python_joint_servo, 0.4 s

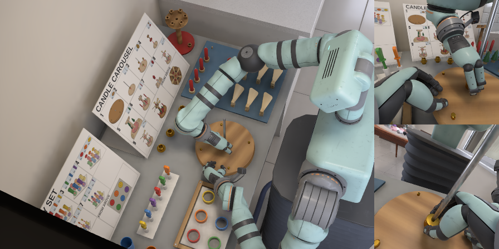R joints 76 11 -87 58 151 -112 -56, 361 -6 842, -13 -33 -93, -92 39 0, 22, tips 13 20 104, 18 54 106, 3 53 106. L joints 5 40 -39 122 33 -45 81, 359 78 839, 0 -70 -72, -100 0 -1, 16, tips 13 -25 105, 18 -54 105, 3 -54 105. Torso joints 288. Base. Camera 105 699 2453, 23 -41 -89, -93 -35 -8
right.servo_j([1.324, 0.200, -1.512, 1.011, 2.640, -1.955, -0.978])
right.gripper.move(0.022)
right.move_thumb(0.013, 0.020, 0.104)
right.move_index(0.018, 0.054, 0.106)
right.move_middle(0.003, 0.053, 0.106)
left.servo_j([0.094, 0.699, -0.678, 2.123, 0.571, -0.791, 1.420])
left.gripper.move(0.016)
left.move_thumb(0.013, -0.025, 0.105)
left.move_index(0.018, -0.054, 0.105)
left.move_middle(0.003, -0.054, 0.105)
torso.move(0.288)
base.move(0.000, 0.000, 0.000)

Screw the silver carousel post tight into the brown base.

right.servo_j([1.235, 0.434, -1.452, 1.249, 2.501, -1.488, -0.723])
right.gripper.move(0.005)
right.move_thumb(0.014, 0.035, 0.101)
right.move_index(0.017, 0.042, 0.102)
right.move_middle(0.003, 0.047, 0.104)
left.servo_j([0.097, 0.697, -0.682, 2.114, 0.574, -0.793, 1.419])
left.gripper.move(0.019)
left.move_index(0.018, -0.053, 0.106)
left.move_middle(0.002, -0.059, 0.107)
torso.move(0.287)
